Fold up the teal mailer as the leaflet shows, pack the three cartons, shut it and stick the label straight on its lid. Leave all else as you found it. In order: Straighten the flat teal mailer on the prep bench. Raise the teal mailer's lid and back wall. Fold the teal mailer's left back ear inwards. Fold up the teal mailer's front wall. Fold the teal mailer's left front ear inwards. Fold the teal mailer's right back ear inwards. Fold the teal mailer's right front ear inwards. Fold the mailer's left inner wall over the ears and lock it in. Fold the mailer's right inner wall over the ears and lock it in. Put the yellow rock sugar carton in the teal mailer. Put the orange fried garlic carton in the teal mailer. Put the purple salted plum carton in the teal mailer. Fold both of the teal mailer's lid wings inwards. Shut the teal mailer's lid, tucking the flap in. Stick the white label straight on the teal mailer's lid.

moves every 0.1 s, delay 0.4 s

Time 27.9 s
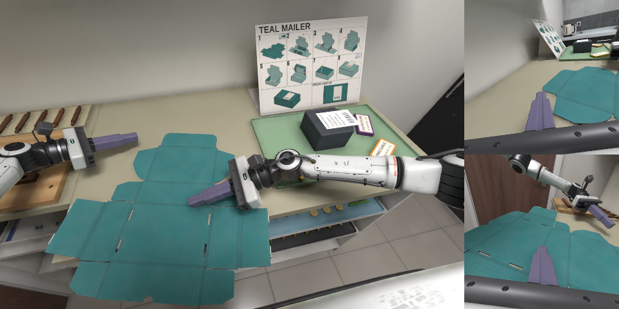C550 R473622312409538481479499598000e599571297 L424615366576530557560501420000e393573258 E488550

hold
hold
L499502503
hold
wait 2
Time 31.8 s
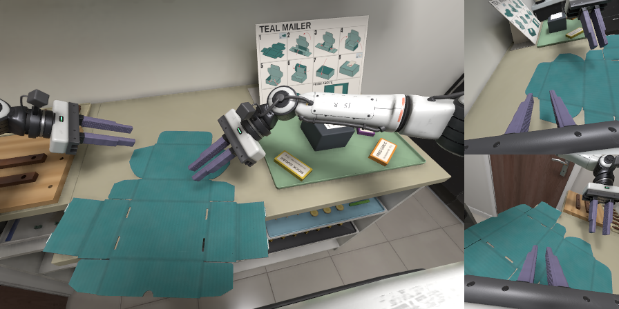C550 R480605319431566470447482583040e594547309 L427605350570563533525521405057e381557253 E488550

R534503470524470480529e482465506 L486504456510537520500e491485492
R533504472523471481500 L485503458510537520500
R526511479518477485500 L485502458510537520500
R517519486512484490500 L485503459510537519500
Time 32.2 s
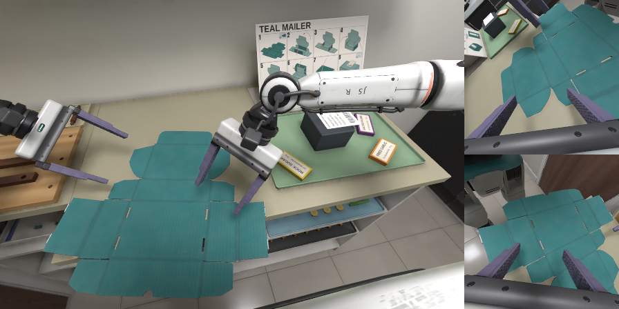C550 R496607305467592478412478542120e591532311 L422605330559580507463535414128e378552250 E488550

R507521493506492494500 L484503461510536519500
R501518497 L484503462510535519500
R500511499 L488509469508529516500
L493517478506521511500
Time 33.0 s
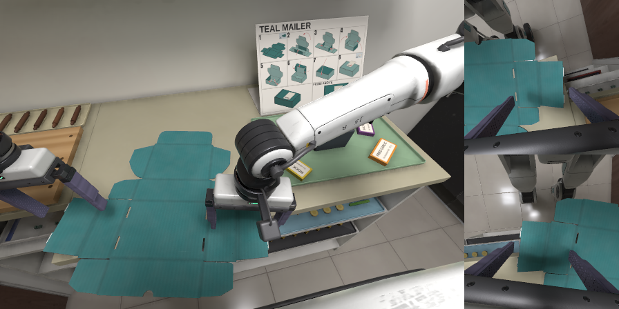C550 R508617295495600500400495502128e580526315 L410611298506600500400506499128e369545233 E488550

L500500500
hold
hold
hold
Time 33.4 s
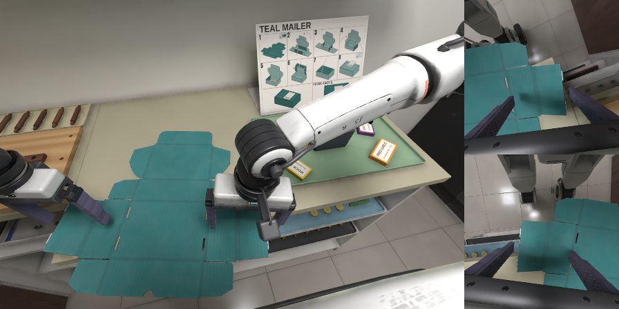C550 R508617295495600500400495502128e580526315 L410617297505600500400505502128e369547232 E488550

hold
L501499499
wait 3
R499503500 L500504500
R497507501500499500500 L502508500
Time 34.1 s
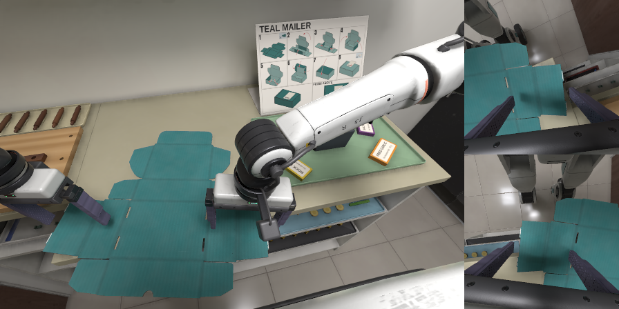C550 R508617295495600500400495502128e580526315 L410616297505600500400505502128e369547232 E488550

R495510502 L504510500
R494510502 L505510500500499500500
R494506505500498501500 L506507500500498500500
R495502512500496501500 L505502500500497500500
R498500522500494500500 L504500501500494500500
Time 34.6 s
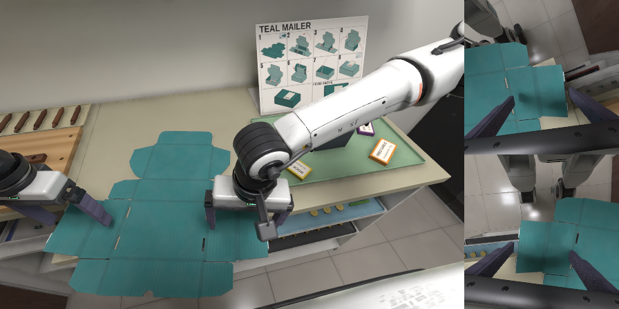C550 R506619296495600500400495501128e578528315 L411619297505600500400505502128e370548232 E488550

R499500531500491500500e503496499 L504500502500491500500e500497503
R498500536500489501500 L504501503500489499500
R497500536501490501500 L505500503501490499500
R497500531501491501500 L505500503501491499500
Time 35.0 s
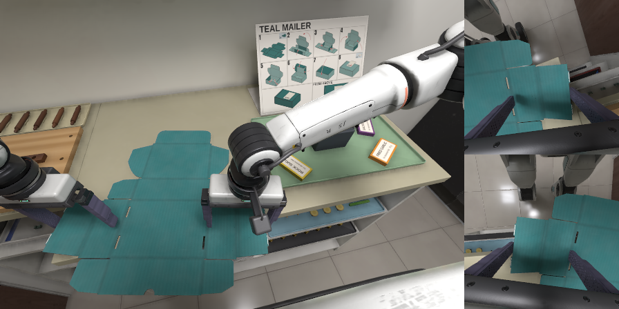C550 R505621301495600499400495496128e578529315 L413621297505600500400505496128e370549234 E488550

R497499523500493501500 L505500503500493499500
R498499513500496501500
R498500504 L502500501500499499500
L502500500
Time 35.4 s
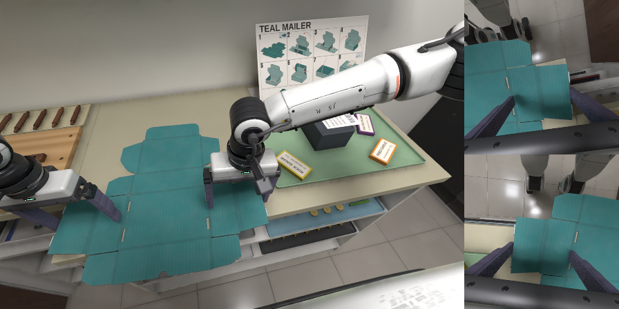C550 R504621316495600499402495481128e578529315 L414621298504600502402504481128e370548234 E488550

hold
R499500499 L501500500
R503499498 L497499499
R507495498500501500500 L493496499
R507484498500502500500 L493485500500500499500
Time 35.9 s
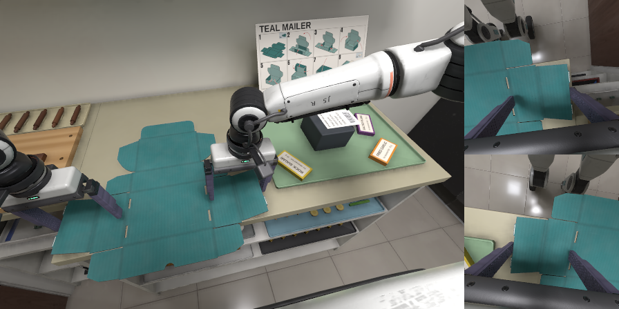C550 R504621319495600499403495478128e578529315 L414621299504600501403504478128e371548235 E488550

R503474497498505502482 L494475503500496497460
R498476492495516507500 L493478513498482490460
R495483485491527511500 L491487525496469483460
R492488481487534513500e529504489 L489492533495461479500
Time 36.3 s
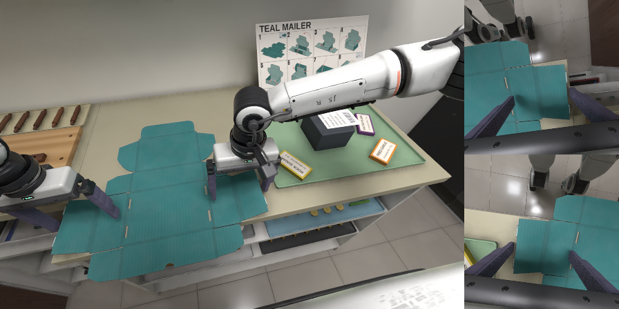C550 R506618319495600499402495479128e581527314 L412618299505600501403506478128e370547233 E488550

R489491480485537515500e530507487 L488494537495457477460
R485496481483536516500e531514486 L486494538496456477460
R481502481480534517500e525521487 L486494539496457477460
R476509481476531518500e522528487 L487498540495458476460e501504498
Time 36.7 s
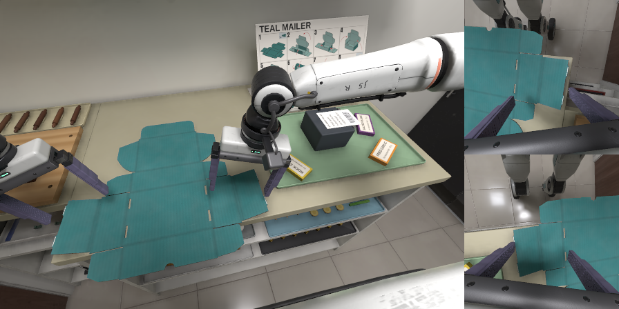C550 R504609313478597491403480517110e592527311 L408610308527596503423524440104e370546233 E488550

R473513482474528520500e517534488 L489503542494460475460e504510505
R470516483473526521500e513540487 L493511543494463473460e508521510
R469518485472524521500e509545486 L498518543494466471460e512527513
R474516488476521519500 L501524543494469471460e516530517
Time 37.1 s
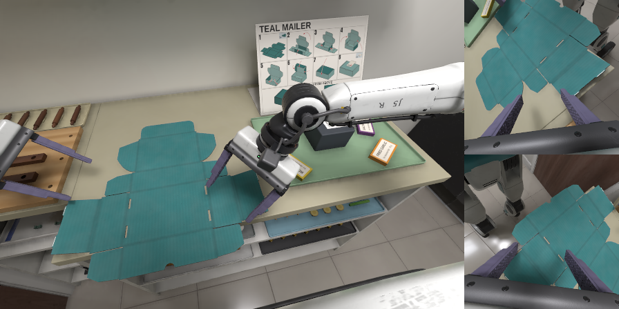C550 R496610304448584482433473569110e603535305 L403608325552582524488534407071e370549234 E488550

R481513492482517514500 L503526540495473473460e519531520
R489508495490510508500 L503521530497481480460
R495503498496504504500 L502513519498488487462
L502506509499494494500
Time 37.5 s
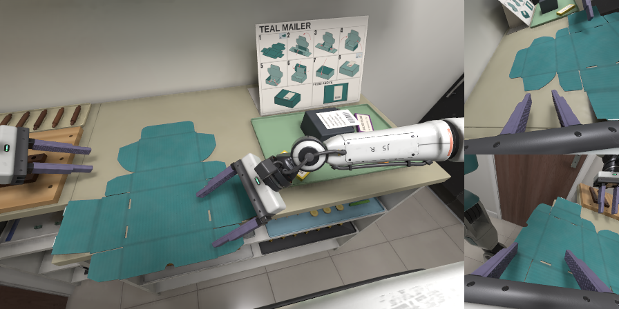C550 R484617297420555478469493595110e607553299 L401615344565559548549516414048e376560241 E488550

hold
hold
hold
hold
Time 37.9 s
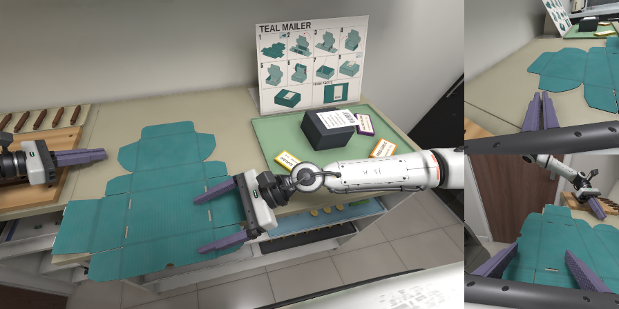C550 R481619296414547481479500598110e608560296 L401622353566547559567499426006e382567246 E488550

hold
R500503500
R500505500
R500508499501500500500
R500510500502500500500
R500508499506500501500
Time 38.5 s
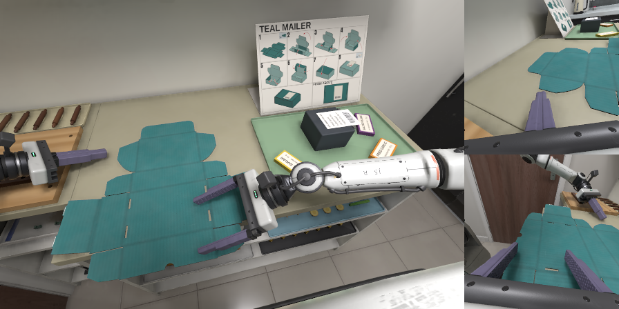C550 R481619296414547481479500598110e608560296 L401622353565547559567500426000e381567246 E488550

R500503499511500502500
R501501499514500503500
R501501500514500503500
R500501499513500502500
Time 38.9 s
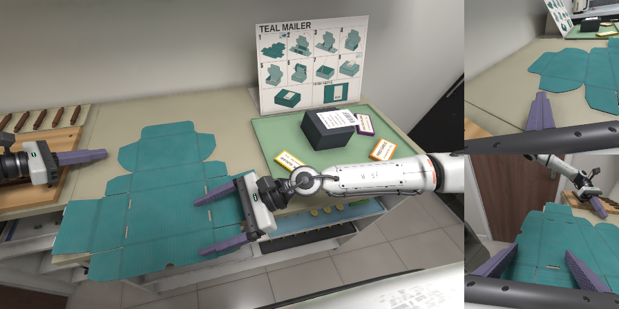C550 R480622296413547482479498598110e607562296 L401622353565547559567500426000e381567246 E488550

R500500499512500502500e493480515
R500500500509500502500
R501500500506500501500
Re497493505
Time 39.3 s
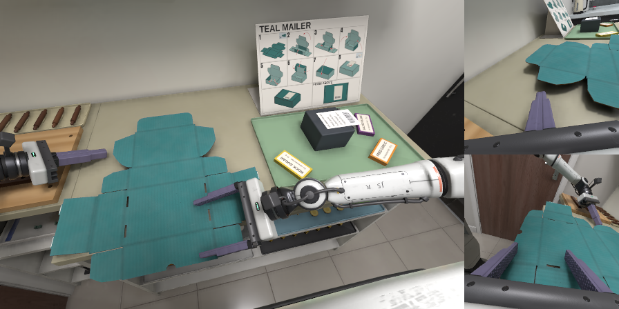C550 R481623296411545491479478595110e608559297 L401622353565547559567500426000e381567246 E488550

R500501501
hold
hold
L504499502501500499500
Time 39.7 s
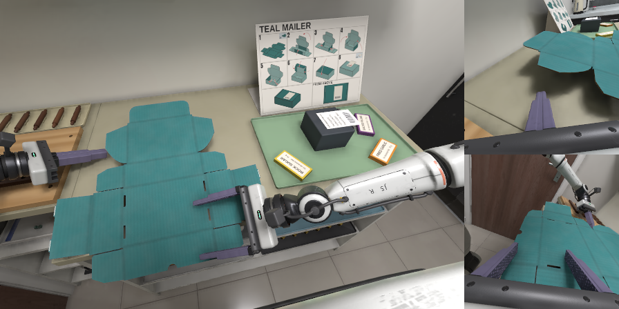C550 R481622295410544497480466592110e605554301 L401622353565547559567500426000e381567246 E488550

L511498506502501498500
L521497510503502497500
L528496514504503495500
L533496516505504494500
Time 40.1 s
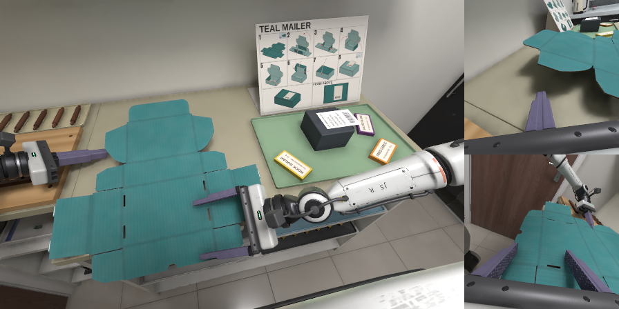C550 R481622295410544497480466592110e605554301 L402622354565547559567500426000e382567246 E488550

L534496516505504494500
R500501501499500500500 L530495514505503495500
R500501501496500499500 L524496511504502496500
R500502501492500498500 L515498507502501497500
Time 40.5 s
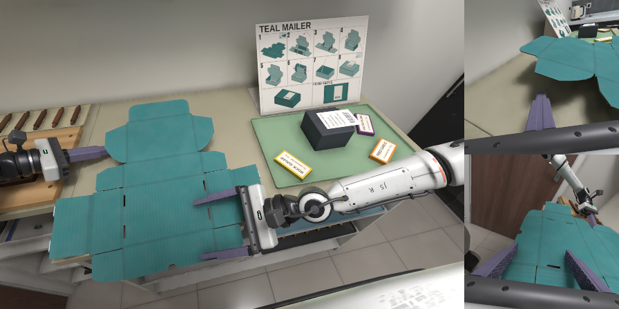C550 R481622295410544497480466592110e605554301 L412620359570539559564500423000e387571252 E488550

R500502502488500497500 L506499504501501499500
R501504502485500497500 L502499501
R501506502484500497500
R501509501483500497500
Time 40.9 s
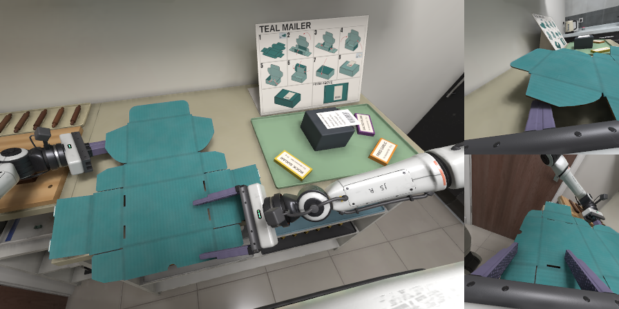C550 R480622295411545494480471593110e607558298 L424618364575530558561501421000e393574257 E488550

R501512501483500497500 L499500501
R501514500484500496500
R502518498486500495500
hold
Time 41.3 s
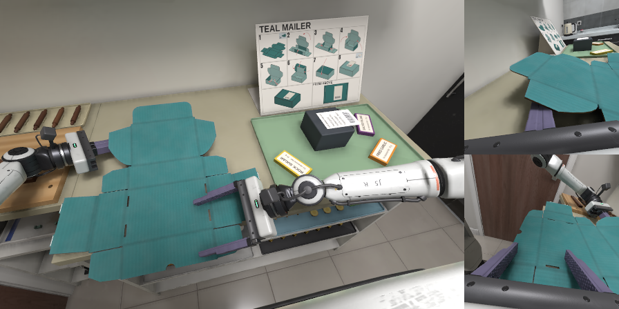C550 R480622296412545484479492597110e608564294 L425618365576530558560501420000e393574258 E488550

hold
hold
R505521496491500493500
hold
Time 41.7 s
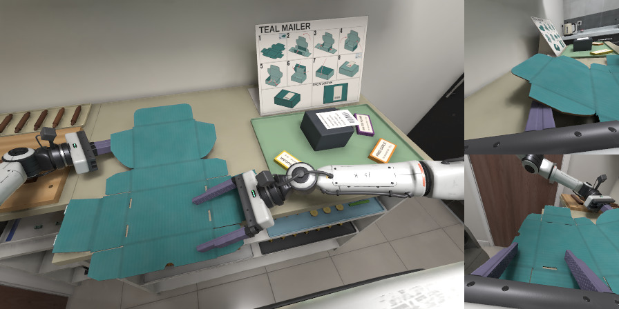C550 R479622298412542478478504597110e606567294 L424618365576529558560501420000e394574258 E488550

hold
L503497497499502501500
L507492492498504501500
L514485483497508503500
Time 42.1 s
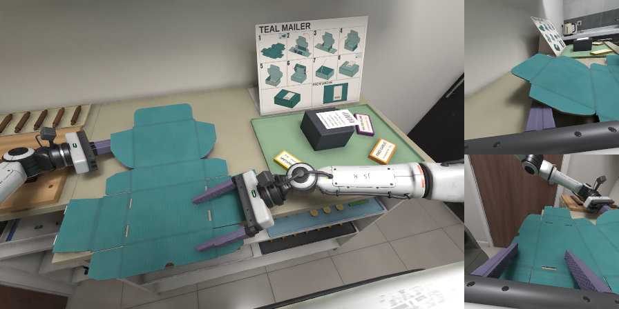C550 R479622298412541478478503597110e606568294 L424618365576529558560501420000e394574258 E488550

L520478476497512504500
R505521495 L521474470497514505500
L518474466496515506500
L512475462496515508500
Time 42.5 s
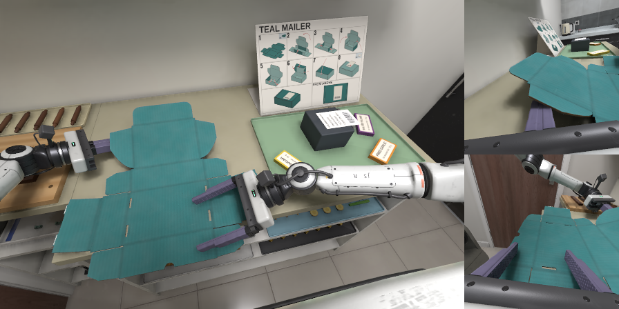C550 R479622298412541478478503597110e606568294 L426615362578531554557501418000e390572255 E488550

L507476460496515509500e481475487
L504479458496512510500
L503483457497509509500
L504489456498506507500
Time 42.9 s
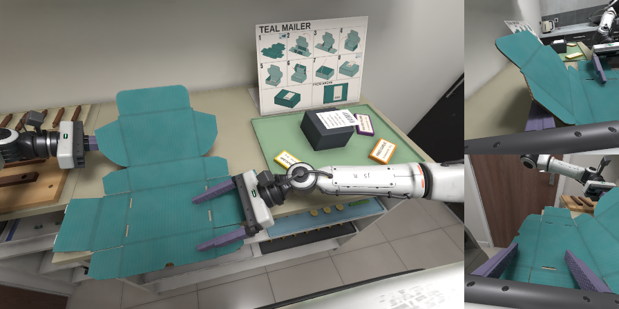C550 R479622299411541479478503597110e606568294 L434604348584541535538501408000e382565249 E488550

L506496456498504505500
L507504456499503503500
L508510457
L508517460499501499500
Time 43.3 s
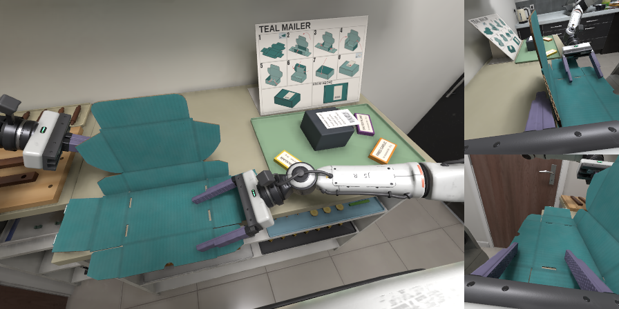C550 R479621299411541479478503597110e606568294 L437595329582554520523501403000e373555239 E488550

L507521465
L505518474
L503512484
L501507493
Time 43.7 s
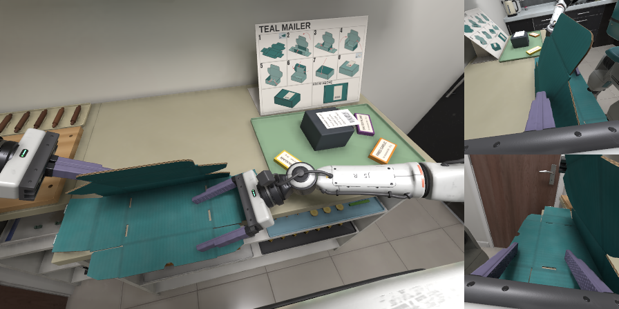C550 R479621299411541479478503597110e606568294 L440597310580558518521502402000e368551223 E488550

L500504498
hold
hold
hold
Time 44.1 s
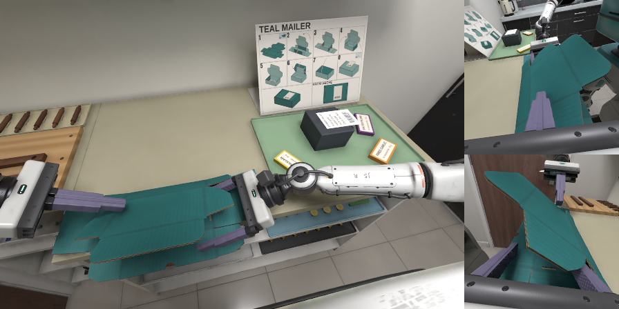C550 R479621298412541478478503597110e606568294 L442603299580557518521501402000e368550217 E488550

L496495509499501501500
L492488519
L486481534499500503500e503501525
R504519496492500493460 L480478545499500504500e506501537
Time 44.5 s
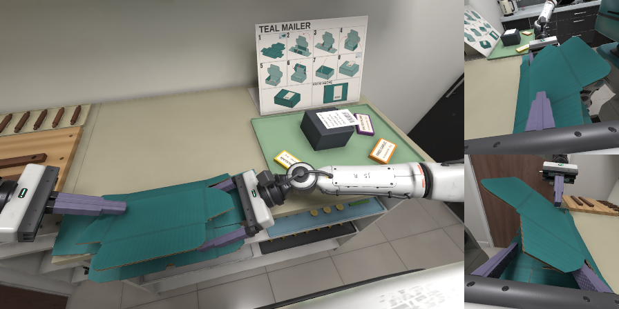C550 R479621298411541478478503597110e606568294 L442604299580557518521501402000e368550217 E488550

R502509500496501493460 L472486551499500506500
R498498505501501493460 L465500550498500507500
R489492510503501491460 L460516543498502509500
R479489514503500488460 L460529533499504510500
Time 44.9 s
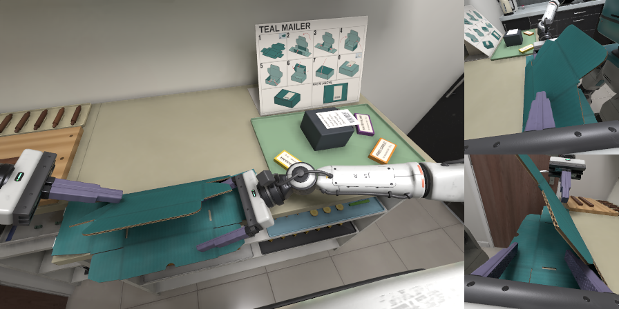C550 R479622298412541478478503597110e606568294 L438597309579559517520501402000e369551228 E488550

R474495517503500485460 L468541520499505511500
R472500519503500484460e447458535 L478547509499506512500
R474503518502501484460 L491544499500506511500
R478507514502501486460 L502535493500505509500
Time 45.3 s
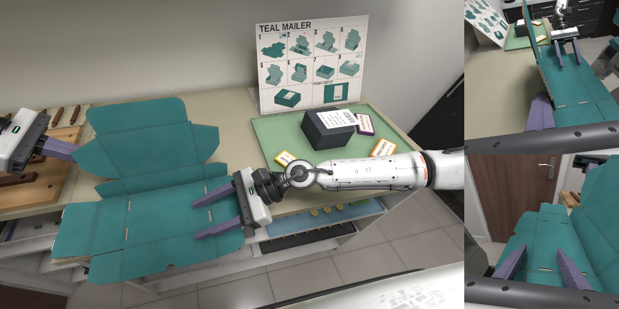C550 R476619301415550482479500598070e600556304 L422599328572568512517500402000e376553247 E488550

R487514508502500491500 L505521494500503506500
R495520502501500496500 L503508497
R499518500500501498500
R503520499
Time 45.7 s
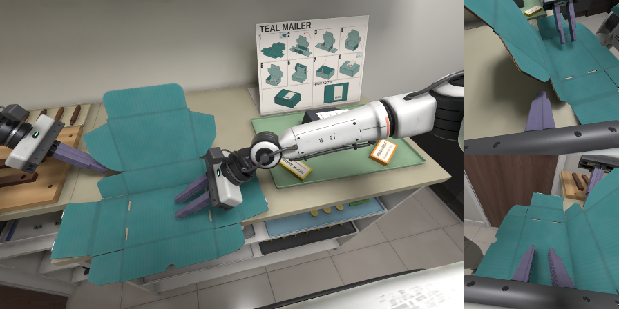C550 R464620308429569485479500598030e578540315 L415617331562579505508500400000e381556252 E488550

R503521499
hold
L499502502
hold
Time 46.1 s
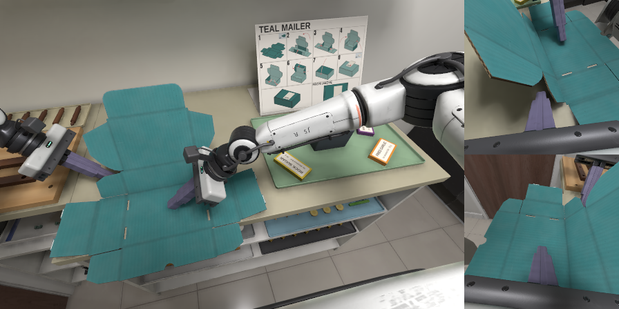C550 R461623311433573487480499598000e573541317 L416621330559581504507501400000e380557253 E488550

hold
hold
Le503510498
Le506518499
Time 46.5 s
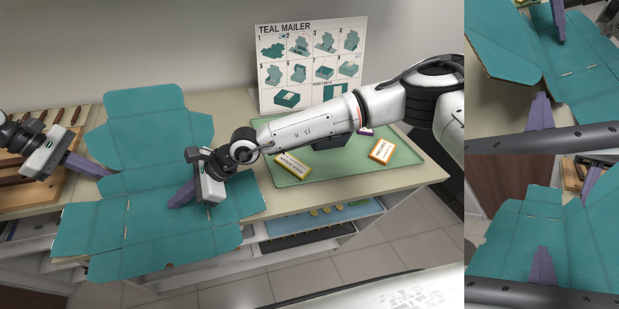C550 R461623311432572487480499598000e574541317 L416621330559581504507501400000e380557253 E488550

Le508519500
Le508516500
Le509516501
Le510516502
Le511516502
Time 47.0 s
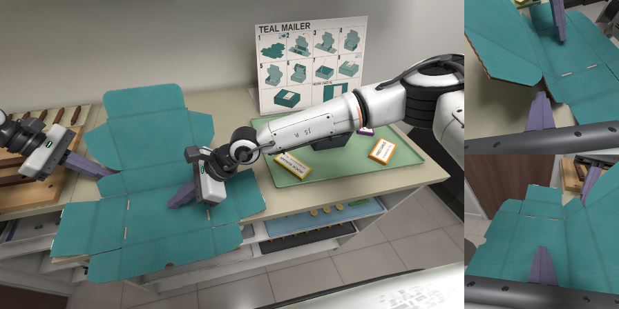C550 R461622311432572487480499598000e574541316 L416620330559581504507501400000e382563253 E488550

Le512516503
Le512515504
Le513514504
Le515514505
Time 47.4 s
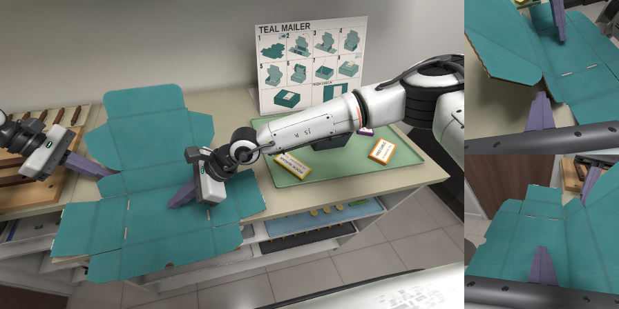C550 R461623311432572487480499598000e574541316 L416621330559581505507501400000e387570253 E488550

L499502498e511513501
R503522498 L499502491499499501500e502512490
R503523498 L500502482500497501500e492511478
R503524498 L503500473500495499500e483509463
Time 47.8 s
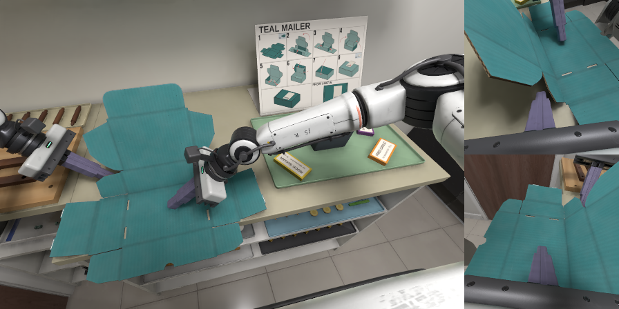C550 R461623311432572487480499598000e574541316 L416621330559581505507501400000e393577255 E488550

R503525498 L510497468500493496500e483510456
L520494471500491493500
L528493480501489492500
L534494490501487492500
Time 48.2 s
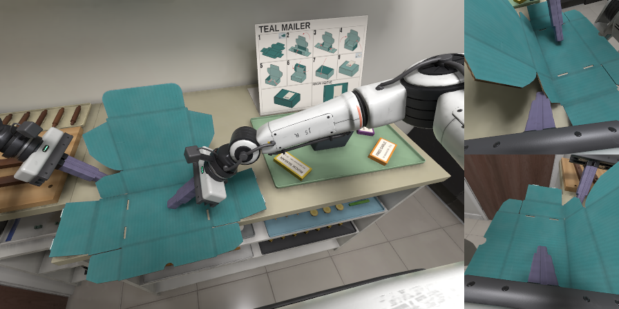C550 R461623311432572487480499598000e574541316 L416620324558581507510501401000e390581245 E488550

L535498502501488492500
L532503515501489493500
L525506521501491496500
L517507521500494498500
